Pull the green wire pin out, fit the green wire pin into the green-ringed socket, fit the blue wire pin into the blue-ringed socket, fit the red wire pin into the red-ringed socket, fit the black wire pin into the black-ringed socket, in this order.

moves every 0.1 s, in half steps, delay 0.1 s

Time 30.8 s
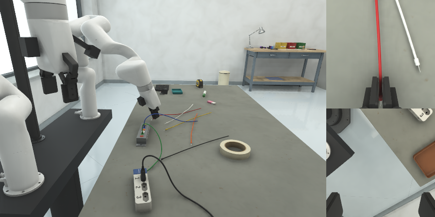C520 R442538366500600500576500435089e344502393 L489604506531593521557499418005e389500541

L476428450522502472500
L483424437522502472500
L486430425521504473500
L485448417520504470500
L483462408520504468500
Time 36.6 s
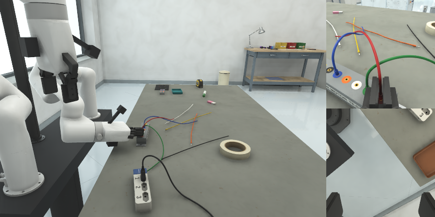C520 R442538366500600500576500435089e344502393 L477601451587521545546500411005e365550504

hold
L499510504
L499506504499500502500
L501500503e494502501
L502496501
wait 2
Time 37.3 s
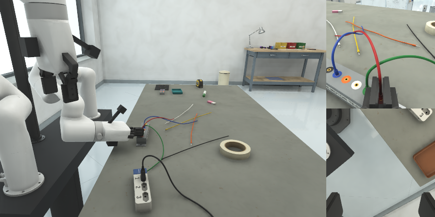C520 R442538366500600500576500435089e344502393 L477601451586522545546500411005e364550504

hold
L502498501500500500510
L499500502500500500507
hold
hold
L497500498
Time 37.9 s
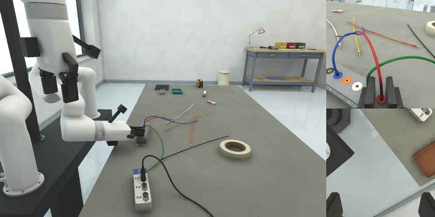C520 R442538366500600500576500435089e344502393 L477601451586523545546500411013e364550504

R500502500500500500460 L495494497
R502510501500500500460 L490484493497500505500
R504522505500500500460 L488470492492500512500
R512540511500502500460 L489450495487500523500
R522556520500504500461 L490438498483500532500
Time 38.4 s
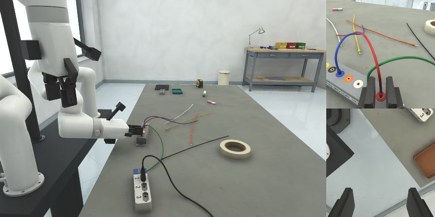C520 R443540366500600500576500435055e344502393 L475597450586527544546500411013e364546505

R537570535500504500500 L493432507479500537500
R549572546500504500500 L497440522479500541500
R556568556 L500450546479498541500
R561556559499504497500 L499456568479498537500
R566538563499504497500 L498472591483500535500
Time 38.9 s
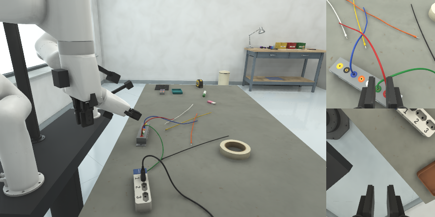C520 R453557375499600500573501432016e349499394 L474582454571560537546500411013e369522516

R569524565499504497500 L499478599483500532500
R575512571499504497500 L504484607484498530500
R575502571501504498500 L500492602485500529500e541432613
R568498564500504500500 L498496587487500525500e547448608
R556502553500504500500 L499498579490500522500
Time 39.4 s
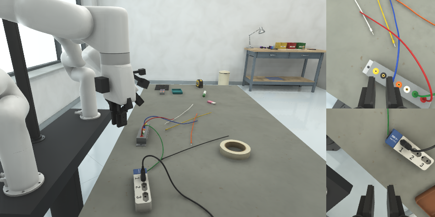C520 R471563392500600500571500429016e365494398 L474576479551582526546499411013e377499543

R551502550 L499502575491498523500e627476654
R557508554501504498500 L501506586489498526500e650506680
R569516562 L505496601486498527500e613532678
R568530567500504500500 L501486608485498529500e559542657
R568538564499506497500 L503486609485498529500e525546632
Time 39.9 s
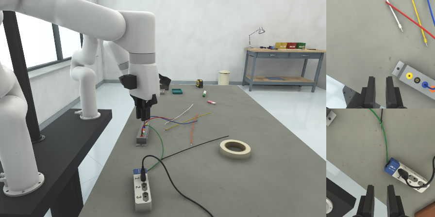C520 R487565407499600500568501427016e381493405 L474577501531594516546500411013e406497584

R559556558501506498500 L505486613487498530500e507548617
R549564549501504498500 L504482607487498530500e496548597
R535570527500506500500 L503476590487498525500e490540574
R521570519501506498500 L504472576491498520500e487530550
R509556508499506497500 L502472550495498514500
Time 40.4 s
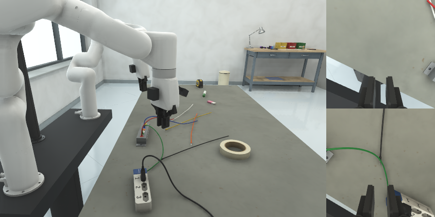C520 R501579420499600500565501424016e397496414 L474574528507600502546499411013e409510613

R502538501 L502476528499498509500
R500516500 L501486513
L504492505
hold
hold
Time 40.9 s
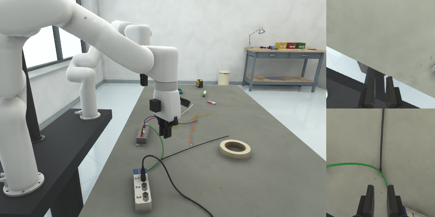C520 R502588421500600500563500422016e400497415 L474569535500600500546500411013e407512617

hold
R507506505500502500500
R514514512
R521532519502504501500 L502500501
R524546519
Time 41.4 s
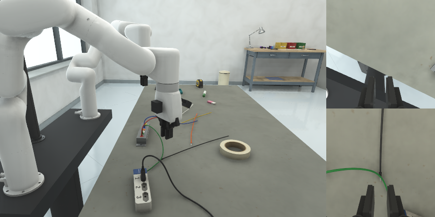C520 R504590422500600500562500421016e401497416 L474569535500600500546500411013e407511617

R516564511500504500500
R507572505
R502566501
R501556498
R498536499
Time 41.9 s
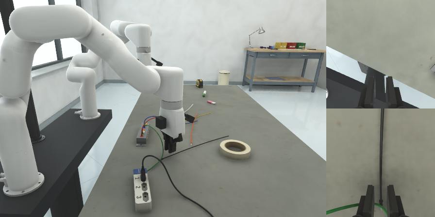C520 R507606425499600500560500420016e410501420 L475569535500600500547500411013e407511617

R493524495
R488510492
R485504490
R483502486
R485502487
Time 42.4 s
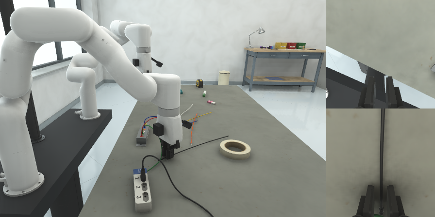C520 R505610423500600500560500420016e410502420 L475569535500600500547500411013e407511617

R488504489
R493502495
hold
hold
hold
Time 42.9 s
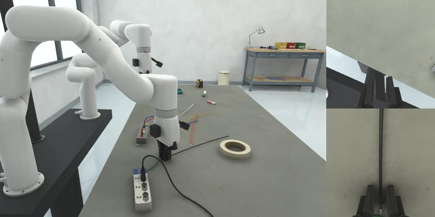C520 R503610421500600500560500420016e408500419 L475569535500600500547500411013e407511617

R500502500500500500492
R500502500500500500484
hold
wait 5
R500498500
R500496500501500498500
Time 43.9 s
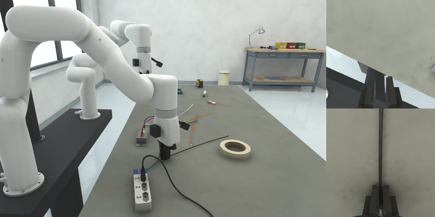C520 R503610421500600500560500420005e408501419 L475569535500600500547500411013e407511617

R503490502506500492500
R505486503513500485500
R508482506520500475500
R510480507526502467500
R510474507527506465500
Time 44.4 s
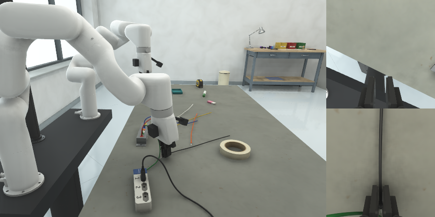C520 R503608422510599508560500420005e404498416 L475569535500600500547500411013e407511617

R507464507523514467500
R501452516517526473500
R495440525511536481500
R485438536506540487500
R480440542502540490500
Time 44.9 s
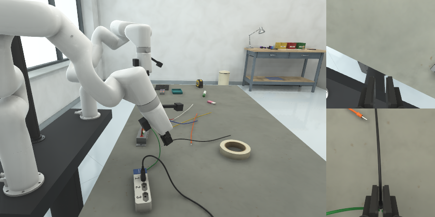C520 R504596427540590519542500409005e391494411 L475569535500600500546500411013e407511617

R474450548502540487500
R473458549504540481500e447496500
R470468547505538479500e450498519
R472478551503534478500e456500535
R471488548502532477500e460504548
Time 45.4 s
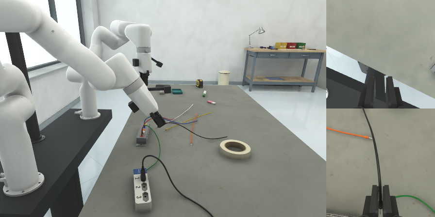C520 R497584439558582504508499400005e377493410 L475569535500600500547500411013e407511617

R469496549500530476500
R466494557499528473500
R462496566497526469500
R456496574495520465500
R450498582493512461500e408560602
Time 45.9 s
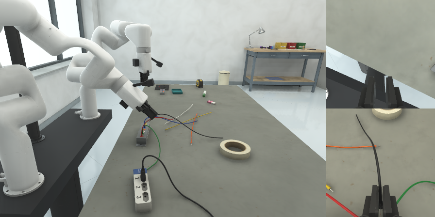C520 R489582453575565487483500402005e364496427 L475569535500600500547500411013e407511617

R448498586492506458500
R449502584491502460500
R456506574492500463500
R462514561494500467500
R474528541497500473500
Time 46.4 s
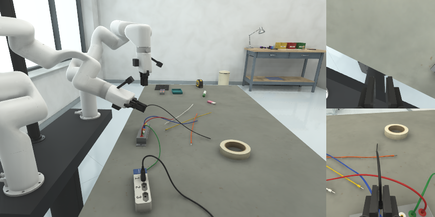C520 R477583474592534480478500402005e341515448 L475569535500600500547500411013e407511617

R486540524496500481500
R499548509
R507546505
R514536497
R517526497
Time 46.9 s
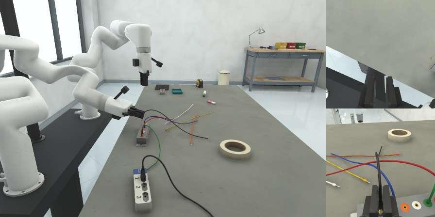C520 R476593478595522478478500402005e335530459 L475569535500600500547500411013e407511617

R515518496e504530522
R511512498e503524517
R504508501e502514508
R504502501
hold
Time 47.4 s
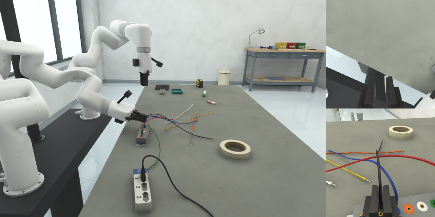C520 R478597478595523479478500402005e337537464 L475569535500600500547500411013e407511617

hold
hold
R501502498
R501504498
R501506498
R500506500
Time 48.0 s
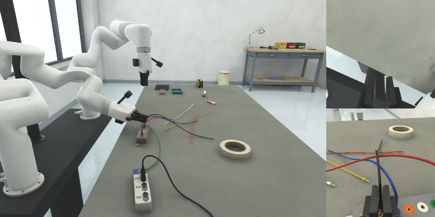C520 R479598477595523479478500402005e337537465 L475569535500600500547500411013e407511617

R500506500
R500506500
hold
hold
hold
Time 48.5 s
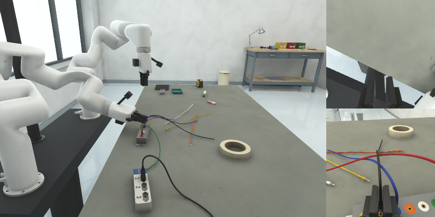C520 R479598478595522479478500402005e337538465 L475569535500600500547500411013e407511617

R497504501
R495504504499498502500
R492506504
R489506505e501482491
R488508504
R489508505
R491510503
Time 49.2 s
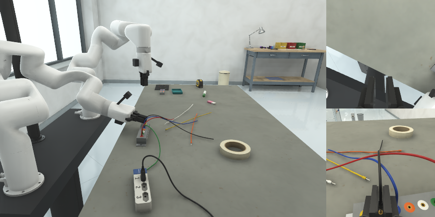C520 R478598478595522479479500402005e337537464 L475569535500600500547500411013e407511617

R493510503
hold
R496508502
hold
hold
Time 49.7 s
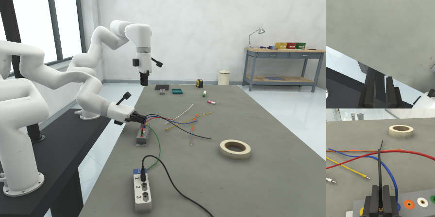C520 R478599478595522479479500402005e337537464 L475569535500600500547500411013e407511617

hold
R497506501
R498506499
R498508499
R498512499
R498516499
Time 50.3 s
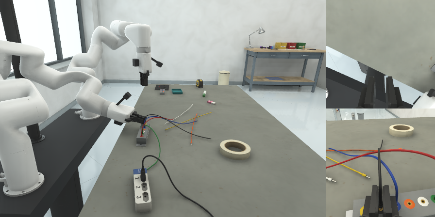C520 R477599478595522480479500402005e337537464 L475569535500600500547500411013e407511617

R498520499
R496518499499500504500
R496518499
hold
hold
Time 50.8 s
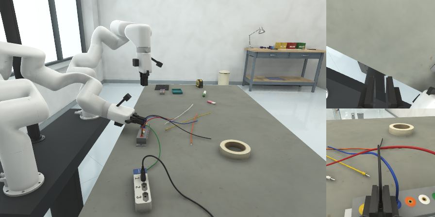C520 R478601478595522479479500402005e337538465 L475569535500600500547500411013e407511617

hold
R498506499
R498504499499500502500
R500500500500500500500
R501498498
R501496498
hold
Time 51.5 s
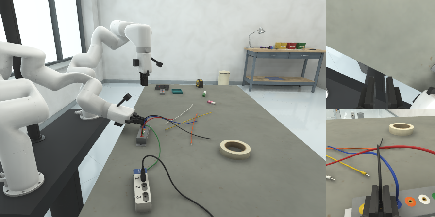C520 R478601478595523479479500402005e337538465 L475569535500600500547500411013e407511617

R501496498501502498500
hold
hold
R500498500498500499510
R500500500498500499507
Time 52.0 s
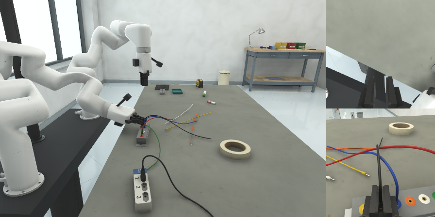C520 R478601478595523479478501402005e337538465 L475569535500600500547500411013e407511617

R497502501
hold
R496500502e501488496
R494496501501500503500e504478491
R491486503501500506500e505462482
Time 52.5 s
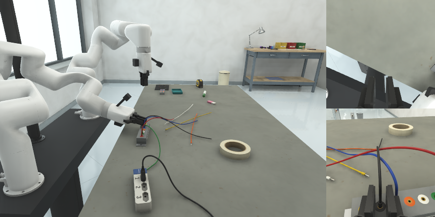C520 R477601478595522479478500402013e337537465 L475569535500600500547500411013e407511617

R488474504502500511500e508440467
R487454505505500521500e524402441
R484436506507500529527e539372408
R482424502507500532500e549370380
R477424501505500528500
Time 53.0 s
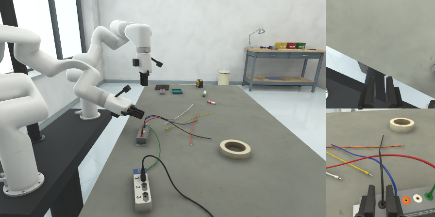C520 R474591479591536481479501402015e341517452 L475569535500600500547500411013e407511617

R472432502504502519500
R471442504502502511500
R474456506
R482472505
R491486503498502499500
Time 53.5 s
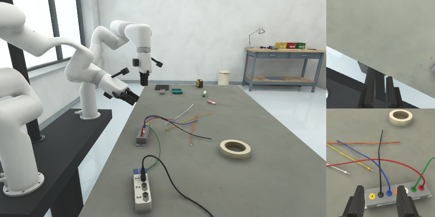C520 R467575480584551482479501402040e345502428 L475569535500600500547500411013e407511617

hold
hold
R499500502500500500500
hold
hold
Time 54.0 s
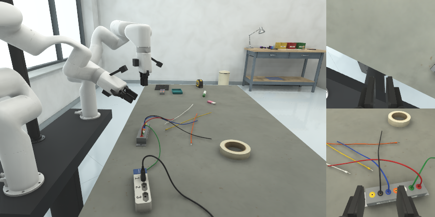C520 R466573480584550481478500402040e344502427 L475569535500600500547500411013e407511617

hold
hold
hold
hold
hold
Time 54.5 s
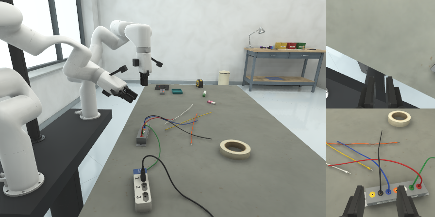C520 R466573480584551481478500402040e344502427 L475569535500600500547500411013e407511617

done
